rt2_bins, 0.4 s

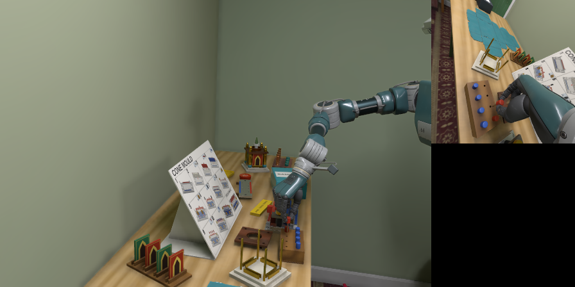R 598 157 106, 0 0 -100, 85 53 0, 3, tips 15 34 124, 16 59 125, 6 45 65, -10 42 58, -21 41 53. Base. Camera 878 1292 617, -4 -97 -24, -100 3 3

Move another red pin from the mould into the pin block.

0 127 129 121 128 128 128 255 128 128 128 128 128 128 128 128 128 128 128 128 128 128 128 128 128 128
